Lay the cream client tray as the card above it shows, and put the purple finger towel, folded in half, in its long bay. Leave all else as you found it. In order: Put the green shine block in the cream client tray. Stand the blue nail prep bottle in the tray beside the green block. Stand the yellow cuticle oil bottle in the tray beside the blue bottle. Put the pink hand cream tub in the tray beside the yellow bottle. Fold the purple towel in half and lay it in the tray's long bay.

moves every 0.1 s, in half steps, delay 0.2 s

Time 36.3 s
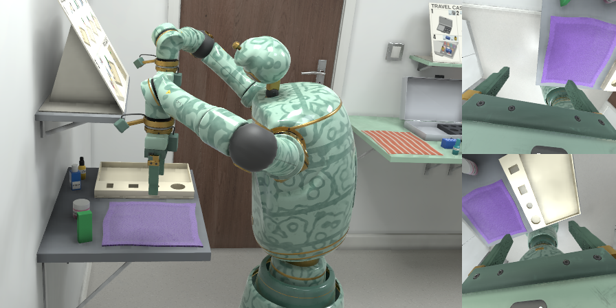C519 R459602627500600500500500600110e480559695 L465620533501600500499500600110e515575482

hold
B497496499
B490487496
R503498505 B483478493
L506494506 B480473491
R504498502 B482476492
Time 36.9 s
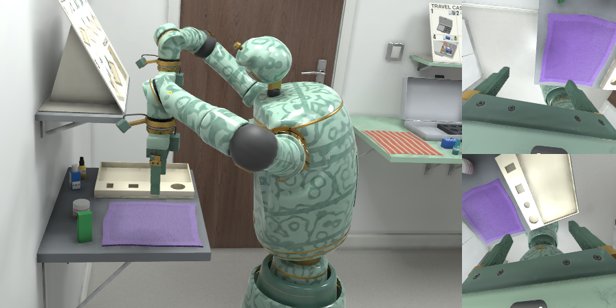C519 R461602631500600500501500600110e482559698 L467621537501600500500500600110e517575485

B489485495
L498502497
hold
R499500498
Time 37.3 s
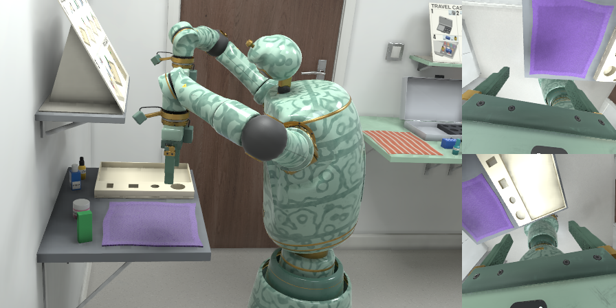C519 R469602643500600500503500600110e492559710 L473620548501600499502501600110e521575496

hold
hold
hold
hold
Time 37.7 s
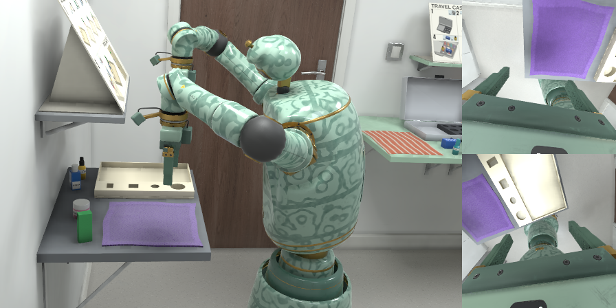C519 R468602642500600500503500600110e491559710 L472620548501600500502500600110e521574496

hold
R501500502e500498500 L501500502e500496500
R500502500e501492502 Le500490500
Re501488502 Le502484499
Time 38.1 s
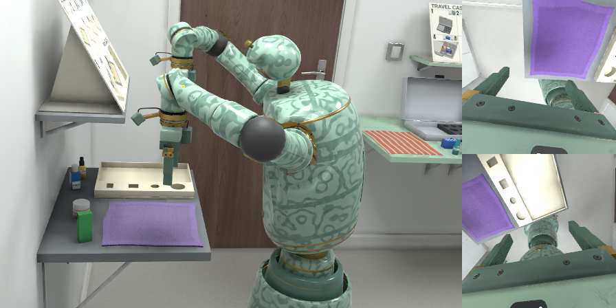C519 R468602642500600500503500600110e492559710 L472620548501600500502500600110e521574496

Re501486502 Le503478501
Re503484501 L502502499e503476501
Re504482502 Le503474501
R503500501e504482502 L500500500e503474501
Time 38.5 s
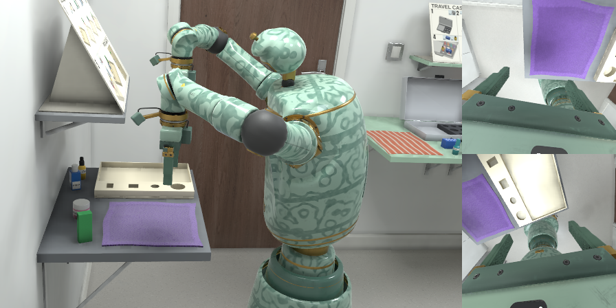C519 R468602642500600500503500600110e492556710 L472620548501600500502500600110e521571496

Re504482502 Le503474501
Re504482499 Le503476501
R500498500e504484499 L500498500e503478501
Re503488501 Le501482502
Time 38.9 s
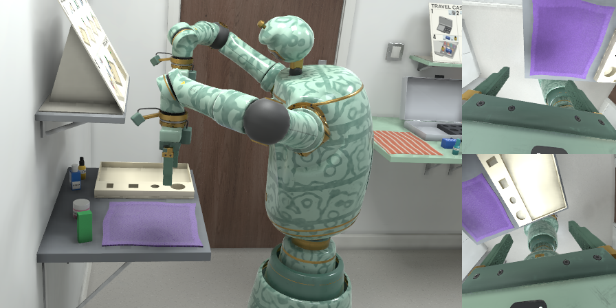C519 R468602642500600500503500600110e493552710 L472620548501600500502500600110e522565496

L500496500
R503498501
hold
hold
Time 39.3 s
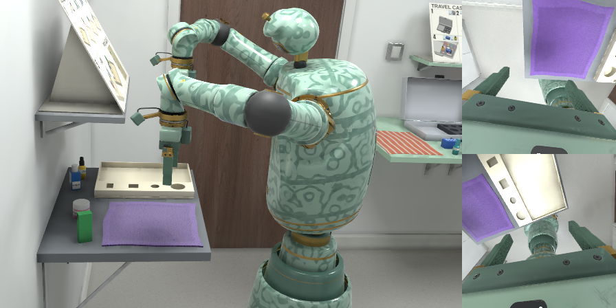C519 R468602642500600500503500600110e493550710 L472620548501600500502500600110e522561496

hold
R507510500497504495496 L498512494502508499492
R513526498493510490493 L492528481505518497485
R519540497490518482500 L491544458507524496500
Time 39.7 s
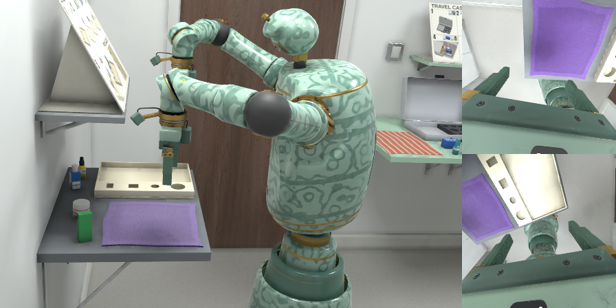C519 R469602642500600500503500600109e493550710 L472620548501600500503500600109e522561496

R525548495489522476496 L494554434507526496492
R531550496489524476500 L498554415502526496500
R534548496489526476496 L493544408499526498492e531528482
R534546496489526473500 L480526420495528503500
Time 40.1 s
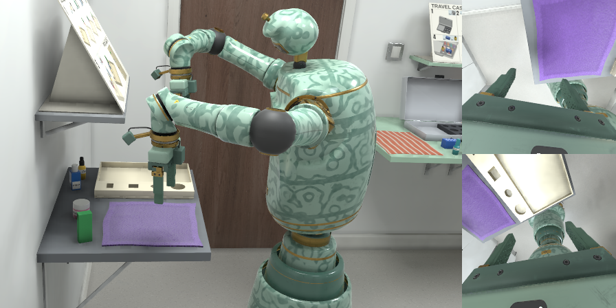C519 R473612641514599491518506598099e491558713 L470631537505600504521495598087e525569493

R535544495491526472496 L462512436497532509493
R535540495492526474500 L448504458499534513500
R535536495492526474496 L440498475501534516496
R537534494494524473500 L437494492505532518500
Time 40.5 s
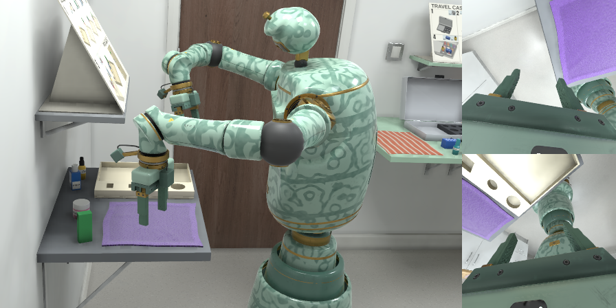C519 R480622640530593480538508592091e490570718 L464636520503600502543497590072e529574491

R537532494497524473497 L435494503508532519500
R537530494497524473500 L434498513511530519500
R535528495497526473496 L434500520515528522500
R537524494498526472500 L436502526517526522500
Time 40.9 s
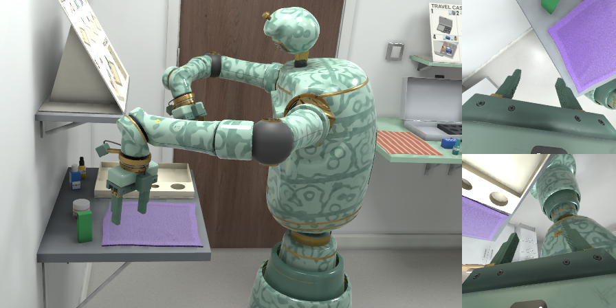C519 R488630639543585469556502583084e491580723 L450636519492599508564499577068e524574492

R538520491497524471496 L440508529519526521500
R535518491497524471500 L443520526521524520500
R533516492498524472496 L449530525523522520500
R534512489498522472500 L458544524525520519500e481528511
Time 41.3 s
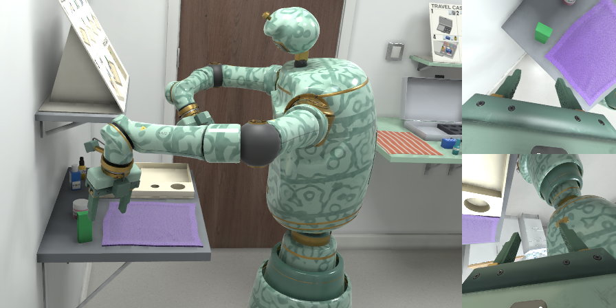C519 R496635637553574458570490571076e494590727 L437639524481595524578500563068e518577495

R533510488497522471497 L467556522525518519500
R530508487499524469500 L478556517522512514500
R530504487499522469496 L489544512517508510500
R529502485497522471500 L496524508
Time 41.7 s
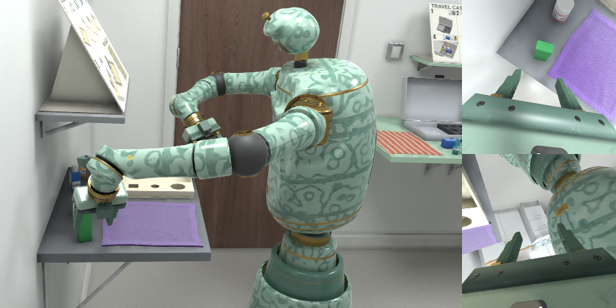C519 R503638635560560447577474558069e497599730 L429650528474586543586500551068e513583498

R526500485497522471496
R522498485499522469500 L501498502
R519496485499522469497
R518494483498522472500
